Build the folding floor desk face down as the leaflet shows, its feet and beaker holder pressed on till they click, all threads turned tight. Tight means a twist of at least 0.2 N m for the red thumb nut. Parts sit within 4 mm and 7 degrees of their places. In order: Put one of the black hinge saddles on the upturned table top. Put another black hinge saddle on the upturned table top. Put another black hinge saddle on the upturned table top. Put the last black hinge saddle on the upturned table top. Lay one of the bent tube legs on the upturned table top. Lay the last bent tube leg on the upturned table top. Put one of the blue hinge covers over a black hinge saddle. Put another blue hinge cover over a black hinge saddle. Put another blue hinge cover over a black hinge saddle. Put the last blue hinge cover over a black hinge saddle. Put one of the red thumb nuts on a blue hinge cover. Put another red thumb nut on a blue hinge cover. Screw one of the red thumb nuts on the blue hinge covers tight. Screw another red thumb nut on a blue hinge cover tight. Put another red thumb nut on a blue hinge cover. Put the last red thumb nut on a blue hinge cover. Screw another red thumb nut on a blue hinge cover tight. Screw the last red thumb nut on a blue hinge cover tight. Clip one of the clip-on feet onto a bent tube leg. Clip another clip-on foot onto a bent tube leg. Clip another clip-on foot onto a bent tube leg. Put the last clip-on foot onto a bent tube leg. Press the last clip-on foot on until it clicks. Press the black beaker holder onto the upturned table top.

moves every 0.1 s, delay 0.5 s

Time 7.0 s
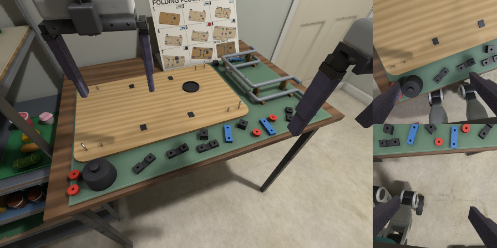C549 R561564302500600500599500513128e618497253 L460562327500600500599500513128e403512282

hold
R500497500 L500497500
R500491500e500491500 L500491500e500491500
R500483500e500482500 L500483500e500482500
R500477500e500478500 L500477500e500478500
R500474500e499478499 L500474500e501477500
R500477500e500479499 L500477500e501479500
R500481500e500480500 L500481500e500480500
R500484500e501481501 L500484500e499482500
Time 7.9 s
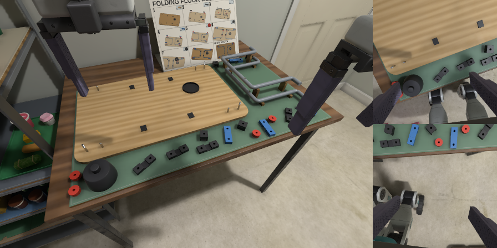C549 R561564302500600500599500513128e618498252 L460562327500600500599500513128e403513282

R500490500e501485501 L500489500e498486500
hold
R500500500
hold
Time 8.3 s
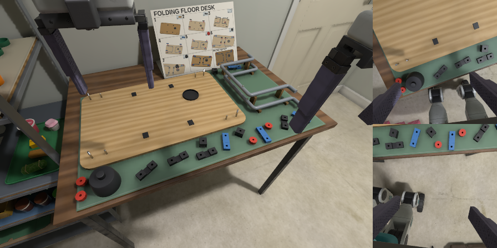C549 R561562302500600500599500513128e618497252 L460561327500600500599500513128e403512282

hold
hold
B500500498
B499500491
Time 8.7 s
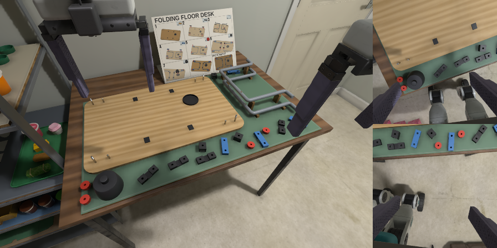C549 R561565302500600500599500513128e618497253 L460563327500600500599500513128e403512282

B498500481
B497500469
R501500499 L501500500 B495500459
L501500500 B494500450
B494500442
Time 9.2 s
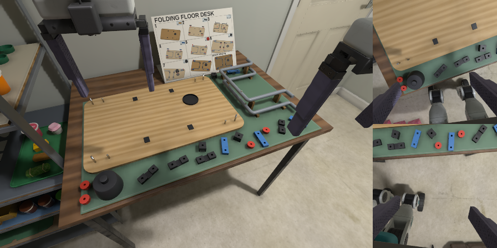C549 R561564302500600500599500513128e618497253 L460562327500600500599500513128e403512282

R501500500 L501499500 B493501435
R501500500 B492501430
B492501426
L501500499 B492500424
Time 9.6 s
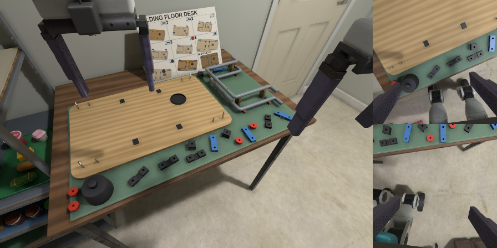C549 R561564302500600500599500513128e618497252 L460562327500600500599500513128e403512282

B492500423
B492501423
B492501425
B492501430
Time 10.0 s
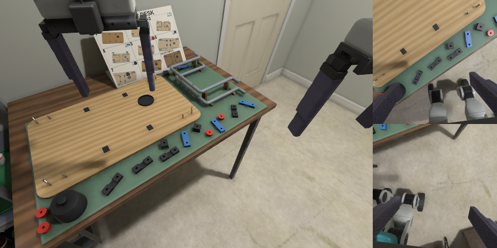C549 R561564302500600500599500513128e618497252 L461562327500600500599500513128e403512282

B493500435
B494500441
L499500500 B495500449
B496500458
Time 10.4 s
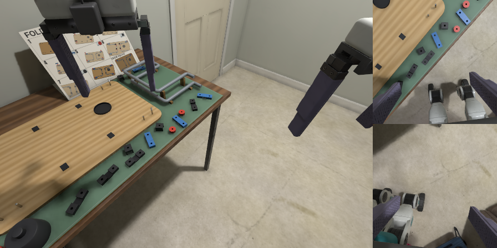C549 R561564302499600500599501513128e618497252 L461562327500600500599500513128e403512282

B497500468
R499500501 B497500479
L499500500 B498500489
L498500500 B503500497
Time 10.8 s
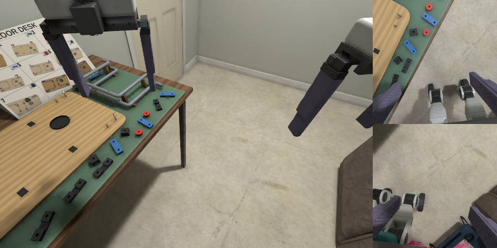C549 R561564302499600500599501513128e618497252 L461562327500600500599500513128e403512282

B511500500
B522500501
B532500500
B542500500
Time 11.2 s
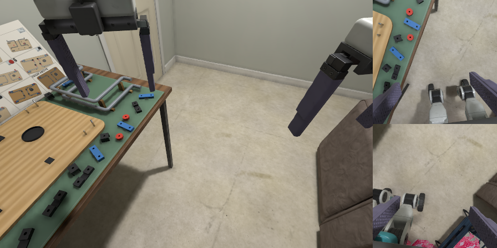C549 R561564302500600500599500513128e618497252 L460562327500600500599500513128e403512282

B550500499
B556500499
B561500500
B564500500
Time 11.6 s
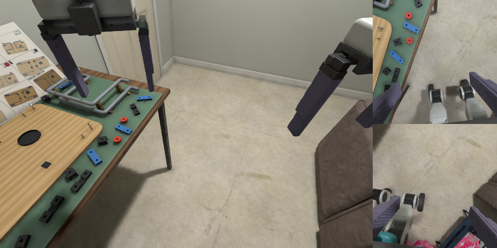C549 R561564302500600500599500513128e618497253 L460562328500600500599500513128e403512282

B565500499
B565500499
B563500500
B559500500
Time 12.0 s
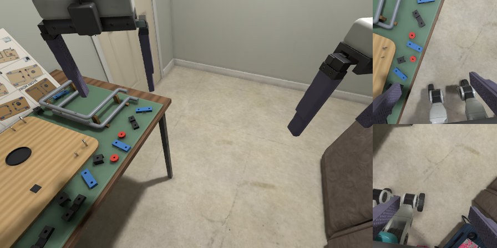C549 R561564302500600500599500513128e618497253 L460562327500600500599500513128e403512282

B553500500
B546500500
R500499499 B538500500
B528500499
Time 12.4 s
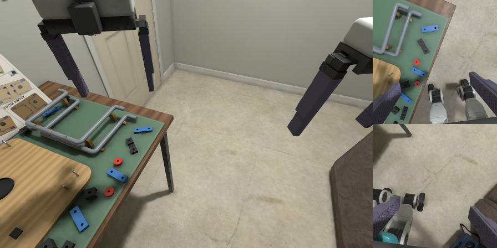C549 R561564302500600500599500513128e618497252 L460562327500600500599500513128e403512282

B518500500
hold
B501500504
B498500512
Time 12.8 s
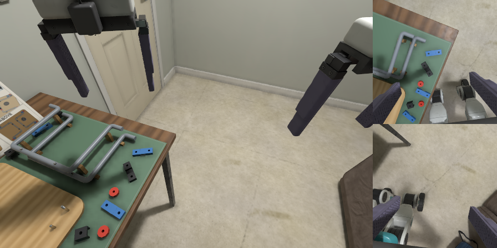C549 R561564302500600500599500513128e618497252 L460562327500600500599500513128e403512282

B498500521
R499500501 B497500531
L499500500 B497500539
R499500500 B496500547
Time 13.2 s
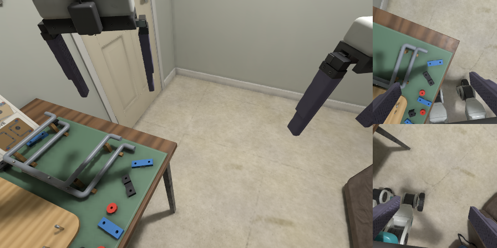C549 R561564302500600500599500513128e618497252 L460562327500600500599500513128e403512281

B495500555
L499500500 B494500561
L499500499 B493499566
B493499571
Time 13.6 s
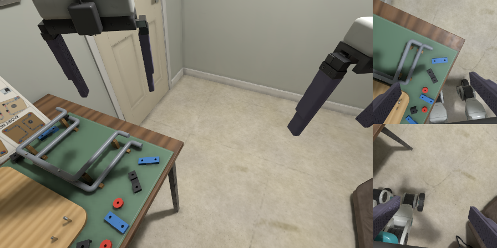C549 R561564302500600500599500513128e618497252 L460562327500600500599500513128e403512282

R500500500 B493500576
B492500578
L499500500 B492499579
B492499580
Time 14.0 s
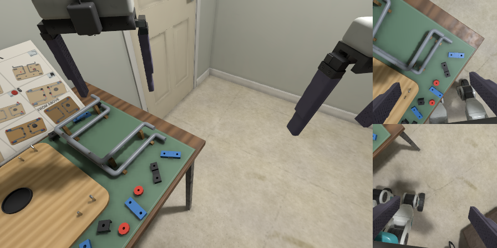C549 R561564302500600500599500513128e618497253 L460562327500600500599500513128e403512282

B492499579
B492500577
B493500574
B493500571
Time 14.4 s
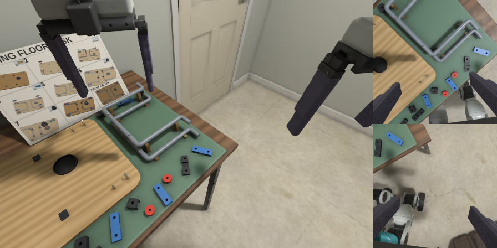C549 R561564302500600500599500513128e618496253 L460562327500600500599500513128e402512281

B494499566
B494499560
B495500553
B495500546
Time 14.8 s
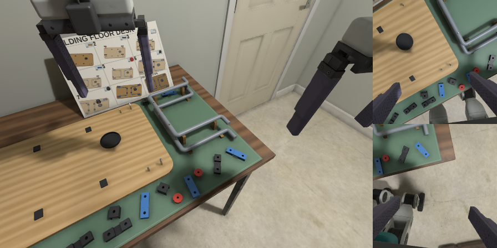C549 R561564302500600500599500513128e617496253 L460562327500600500599500513128e402512282

B496500538
L501500500 B497500529
R501500500 B498500520
L501500501 B499500511
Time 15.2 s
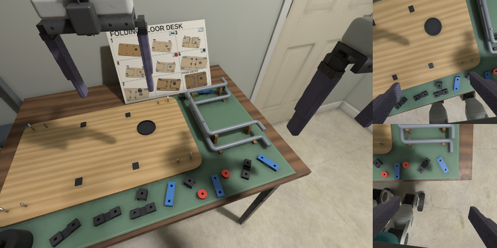C549 R561564302500600500599500513128e617496253 L460562327500600500599500513128e402512282

R501500499
L501500500
hold
hold
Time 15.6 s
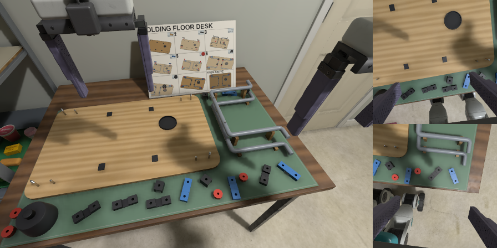C549 R561564302500600500599500513128e618496253 L460562327500600500599500513128e402512282

hold
hold
R501500500500501500500
R503500501500502501500
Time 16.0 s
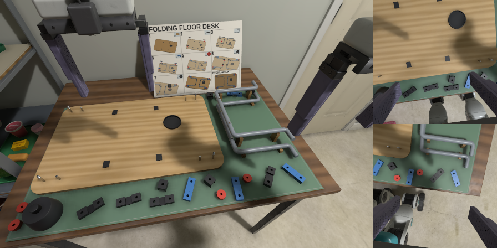C549 R561564302500600500599500513128e618497253 L460562327500600500599500513128e403512282

R505501501501503502500
R506501501501505503500e507507492
R507502501500506504500e507507491
R508502502501508505500e509511489
R508503502501509506500e512516488
R508505502500509507500e512519489
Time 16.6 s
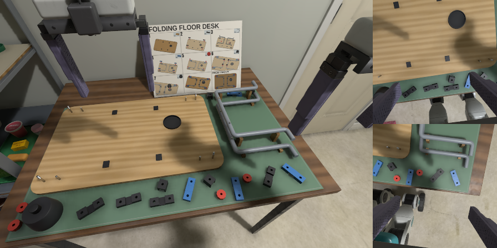C549 R562564302499600500599501511128e618497252 L460562327500600500599500513128e403512282

R507507502500509508500e512522490
R504508502500509509500e512525491
R501509502499508510500e511528494
R498511503499508510500e510531496
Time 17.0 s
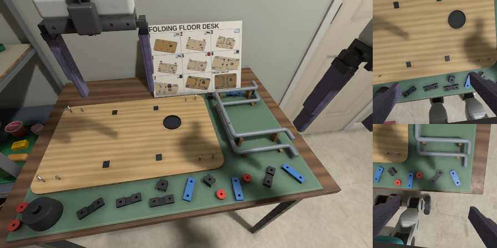C549 R565565303493600502600507502128e622502248 L460562327500600500599500513128e403512282

R494512503498507511500e508532499
R488513503497506511500e507534503
R482513504497504511500e504534509
R476513504497502511500e501534515
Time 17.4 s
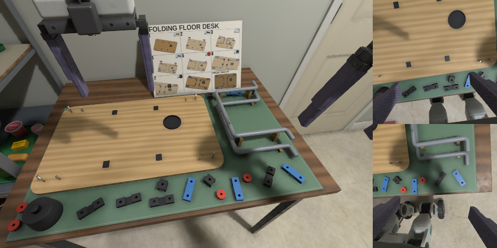C549 R568568304481598504597520488128e628512243 L460562327500600500599500513128e403512282

R471512503496500510500e498535518 Le500500499
R467511503496498509500e495533524
R460509503497496508500e492530529
R457507500497494507500e487525533
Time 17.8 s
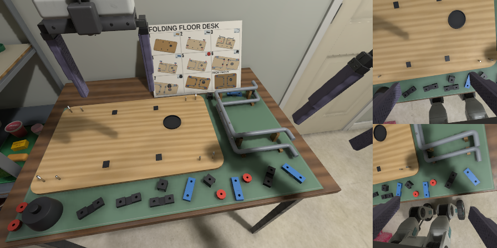C549 R565573305465593504591535477128e632527243 L460562327500600500599500513128e403512282

R457504498497493505500e485518534
R457504496498492502500e482509537
R458504495499491500500e479503538
R460503493499490498500e477498538
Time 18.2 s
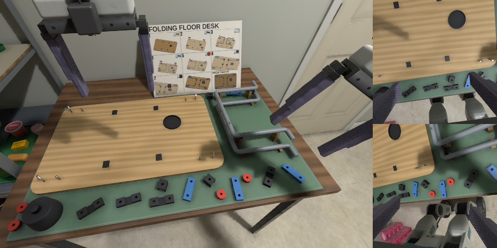C549 R552578307450587500584548474128e631542251 L460562327500600500599500513128e403512282

R464503491500490496500e476492536
R468504490502491494500e474487534
R473505490503491492500e474482531
R478506491504492491500e475478527
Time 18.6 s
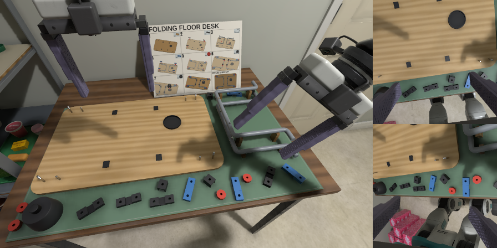C549 R533581306445583490583553481128e624550267 L460562327500600500599500513128e403512282

R483507493505493490500e474475524
R488508495505493489500e475475520
R492508497506494489500e476472516
R496508499506496489500e478472512
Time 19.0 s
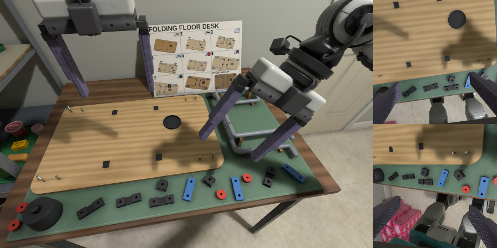C549 R517582303453586482588547494128e613547284 L460562327500600500599500513128e403512282

R499506501506497489500e478474510
R502506503506497490500e480477507
R503505504506498491500e484478504
R504504504506499492500e486480502
